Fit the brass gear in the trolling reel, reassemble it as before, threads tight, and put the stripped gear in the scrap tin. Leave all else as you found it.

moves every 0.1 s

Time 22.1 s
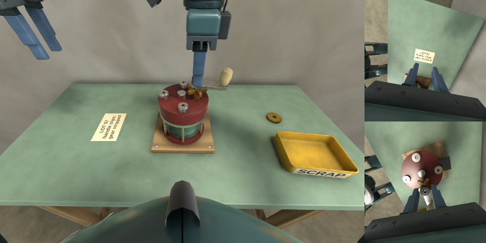C545 R510545320501600499508501600032e568475274 L433533325500600500500500600034e392492263 E500546

hold
hold
R500500499500475500468
R500500499500450500500
R501501500500442500500
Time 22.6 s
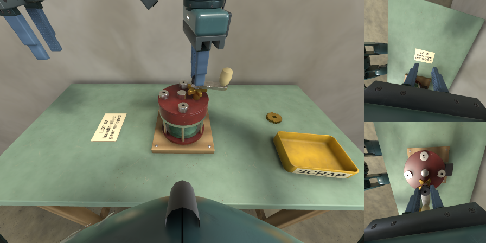C545 R510545320501600499472501596024e570478277 L433533325500600500500500600034e392492263 E500546

R500501500500442500500
R500501500500442499500
R500501500500441500500
R500501500499441500500
R500501500499442500500e506515512
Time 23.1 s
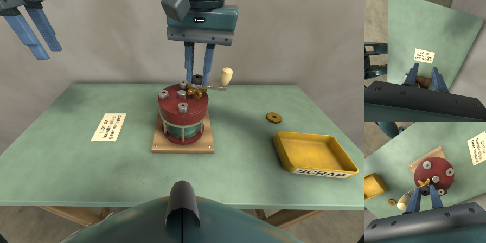C545 R510545320501600500401501516024e577487286 L433533325500600500500500600034e392492263 E500546

R500501500500442500500
R500501500500442500500
R500501500500442500500
R500501500500441500500e503514510
R500501500499441499500
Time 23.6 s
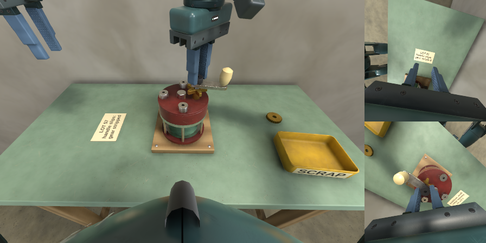C545 R510545320501600500441500419024e579495292 L433533325500600500500500600034e392492263 E500546

R500501500500442499500
R500501500500441500500
R499501499499442500500e501513508
R499501499499442500500
R499501499499441500500
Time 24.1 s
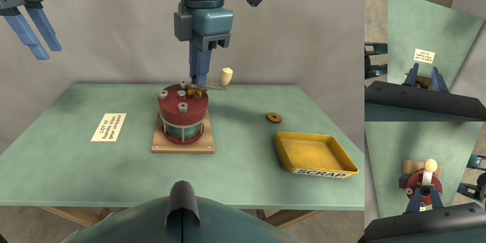C545 R510545320501600500546500411024e580503297 L433533325500600500500500600034e392492263 E500546

R500501499499441500500e499511506
R500501499499441500500
R500501499499441499500e499503502
R500501499499441499500
R500501499500442499500e499499500
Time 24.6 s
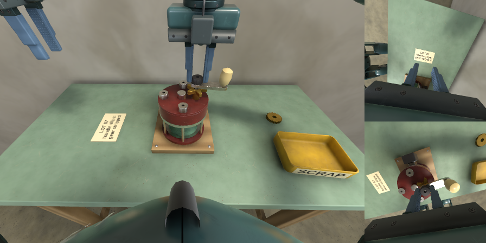C545 R510545320500600500600500503024e580507299 L433533325500600500500500600034e392492263 E500546

R500501499500442499500e499498499
R500501499499441499500
R500501499499445499500
R500501499500466499500
R500501499500488500500
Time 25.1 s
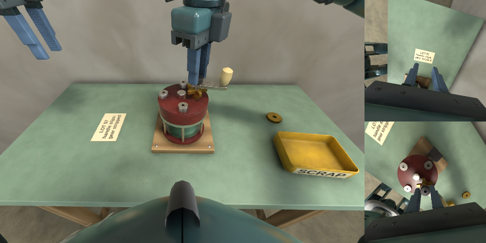C545 R510545320501600500556500583024e579510300 L433533325500600500500500600034e392492263 E500546

Re500497499
hold
hold
R500500500500500500500
hold
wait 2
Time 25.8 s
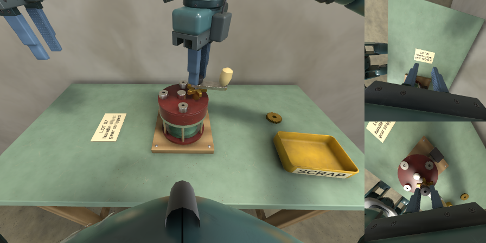C545 R510545320501600500554500584024e579509300 L433533325500600500500500600034e392492263 E500546

R500501499500525500510
R500501499500550500508
R500501499500558500500e501488494
R500500500500559500500
R500500500500559500500
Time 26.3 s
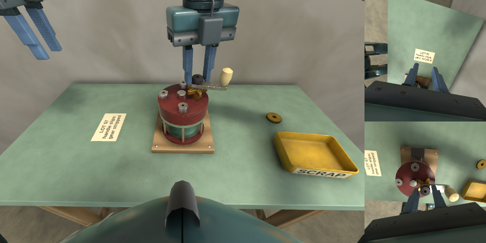C545 R510545320501600500598499519032e580505298 L433533325500600500500500600034e392492263 E500546

R500500500500559500500e501486492
R500500500501558500500
R500500500501558500500
R500500500500558501500e499486491
R500500500500559501500
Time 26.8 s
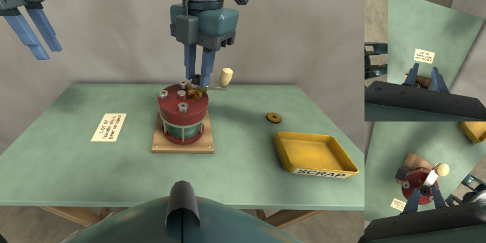C545 R510546320501600500569499427032e579498294 L433533325500600500500500600034e392492263 E500546

R500499500501559500500
R500500500500558500500e496484489
R500500500500558500500
R500500500501559500500
R500500500501558500500
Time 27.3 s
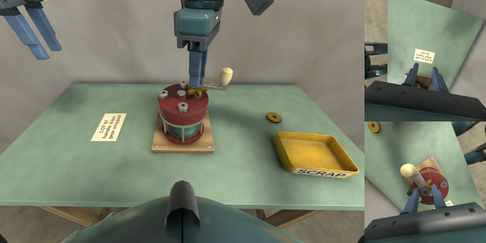C545 R510545320501600500454500411032e577489288 L433533325500600500500500600034e392492263 E500546

R500500500500558500500e493484487
R500500500500558500500
R500499500501554500500
R500500500501534500500
R500500500500512500500
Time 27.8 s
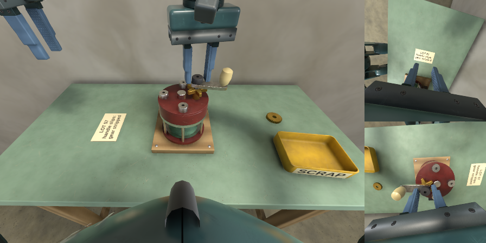C545 R510545320501600500401501486032e574482282 L433533325500600500500500600034e392492263 E500546

hold
hold
R500500500500476500468e503505504
R500500500500454500500
R500500501500447500500
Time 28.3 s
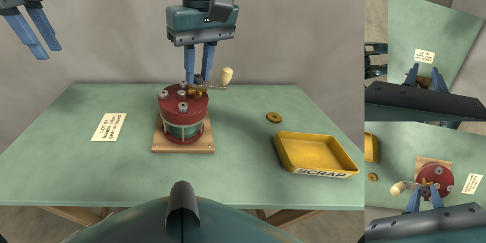C545 R510545320501600500411501454024e575484284 L433533325500600500500500600034e392492263 E500546

R499500501499446500500e507514513
R500500500499445500500
R499500500500446500500
R499500500500446500500e504514510
R499500500499446500500
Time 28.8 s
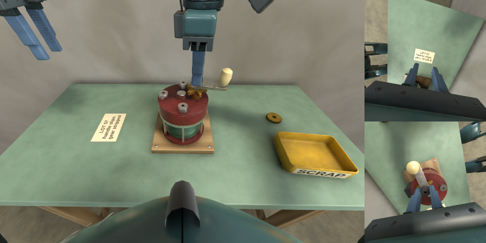C545 R510545320501600500494500400022e578493290 L433533325500600500500500600034e392492263 E500546

R499500500499446500500
R499500500499445500500e503513508
R499499500499445500500
R499499500499446500500
R499499499499446500500e501512507
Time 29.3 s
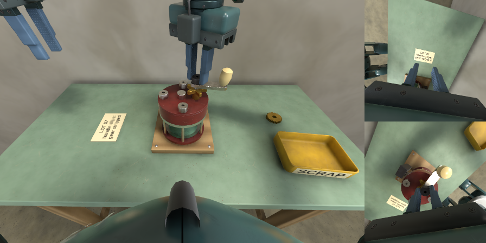C545 R510545320501600500583499444022e580500295 L433533325500600500500500600034e392492263 E500546

R500499499499446500500
R500499500500446500500
R500499500500445500500e499510506
R500499500499446500500
R500499500500450499500
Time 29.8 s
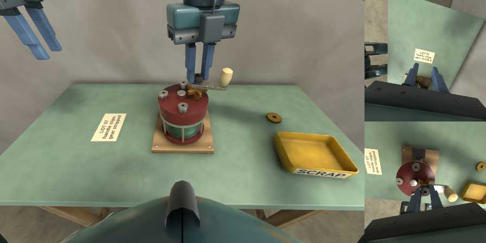C545 R510545320501600499591500542022e580507299 L433533325500600500500500600034e392492263 E500546

R500499500500469500500
R500499500500489500500
R500500500
hold
R500499500500500500500 L502499500
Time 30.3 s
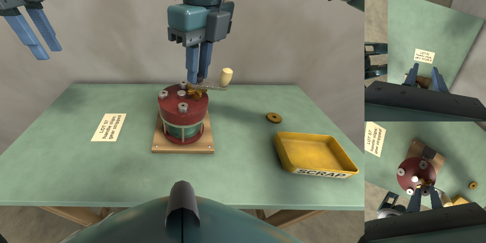C545 R510544320501600500575500566022e579508300 L433533325500600500500500600034e392492263 E500546

R500494500 L512491499
R502487499500502500500e500489495 L524484498
R514477494500513500500e510476484 L540484496
R527471487500526500500e523478479 L553487495
R542482481500540500500 L559491495
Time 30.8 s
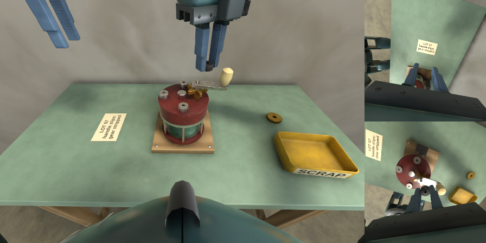C545 R516535317501600500587499549022e584501294 L449526324500600500500500600034e402486267 E500546

R551499478500550500500 L560495496e537484514
R553516478500554500500 L561498496e540486514
R549528478500554500500 L560499495500501500500e541489513
R542538481500555500500 L559501496e543492513
R535546485499555500500 L559503496e544494512
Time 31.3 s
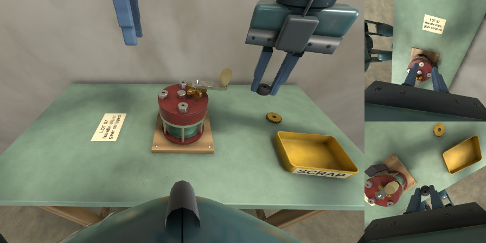C545 R542545306501600500588499453022e610504278 L483525322499600500501500600034e425479275 E500546

R528552488500555500500 L559506496e545498511
R522556491500555500500 L557509496e545501510
R516558494500555500500 L546514497e536504508
R510558496500553500500 L533516498e525505506
R505549497501544500500 L517514499e511504504
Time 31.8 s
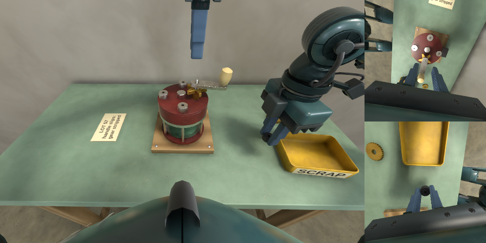C545 R553576301501600499505499400022e621515271 L510531320499600500501500600034e446479280 E500546

R502537498501534500500 L505510500e502502503
R500523499500518500500 L499505500e498500501
R500513500500506500500
R500509501
R500507500 L500500500
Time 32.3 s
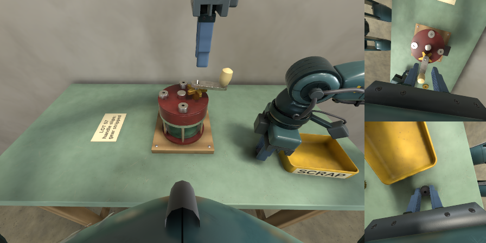C545 R554589300501600499473499404022e622519272 L511534320500600500501500600034e447480281 E500546

R500504500
hold
hold
L501512501
L501524501499501500500
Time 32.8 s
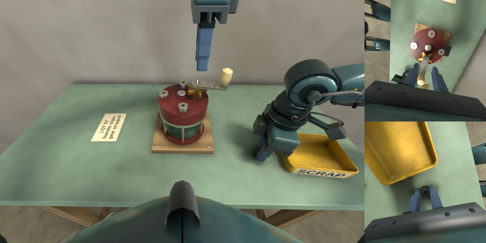C545 R554590300501600499473500404022e622520273 L511538320500600500501500600034e447481282 E500546

L500529501
L500527501
L500519500
L500512500
hold
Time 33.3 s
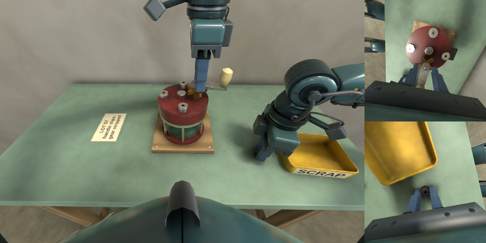C545 R554590300501600499473499404022e622520273 L511548320500600499502501600034e446484285 E500546

hold
L500500500
hold
R500500500
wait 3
R500500500500500500538 L500500500500500500466
hold
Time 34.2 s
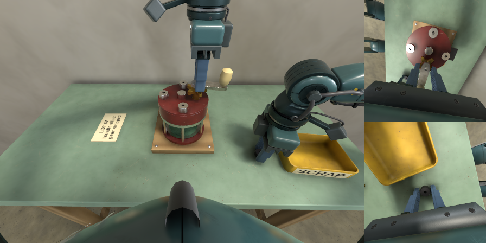C545 R554590300501600499473499404033e622520273 L511548320500600499502501600024e446484285 E500546

hold
hold
hold
hold
L500499500
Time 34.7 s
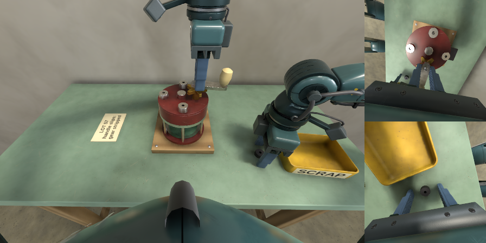C545 R554590300501600499473499404060e622520273 L511548320500600499502501600021e446484285 E500546

R500501500 L500489500
L500476501
R500501500 L489469507
R500500500 L474468515
R500492500 L459477524
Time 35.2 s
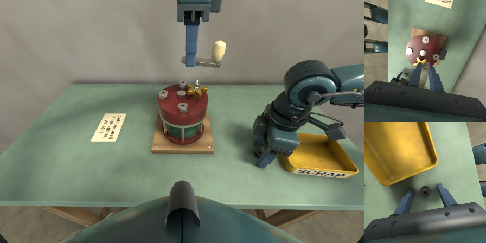C545 R554590300501600499473499404060e622520273 L504535325500600499502501600021e442482283 E500546

R500480500 L450490529e471503500
R498466501500510500500 L446502531500499500500
R497455501500524500500 L445509532
R493450503500538500500e492474496 L446518531
R488449505500548500500e486468499 L449525529
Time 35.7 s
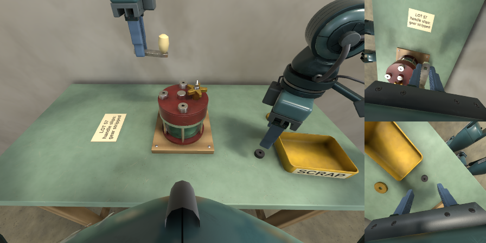C545 R552568301500600500435500424060e621512270 L474540342500600499501501600021e425488285 E500546

R482450507500553500500e479466503 L453533527
R477452510500555500500e474465505 L457540525
R472457513500555500500e467463506 L463547522
R466462515500555500500e461463507 L469552518500499500500e480529511
R460469517500555500500e455465508 L476557514
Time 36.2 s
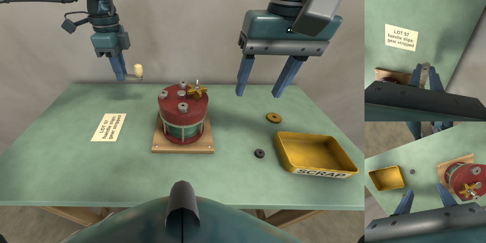C545 R536544308501600499402501518060e605492272 L453565354500600499500501600021e413501290 E500546

R456475518500555500500e451469508 L483559510
R454483520500556500500e447473508 L490553506e490528509
R453490520501554500500e446478507 L495542502e491526507
R460500517501546500500e454486506 L499528500e495517504
R471507513501536501500e466493504 L500515500
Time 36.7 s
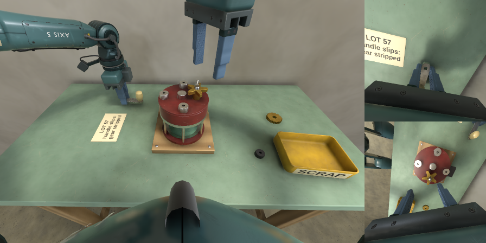C545 R513538318502600499458501591060e577479276 L449588356500600499500501600021e409514295 E500546

R484510507501521501500 L501508500
R495510502500507500500 L501507500
R500507500 L500506500
hold
hold
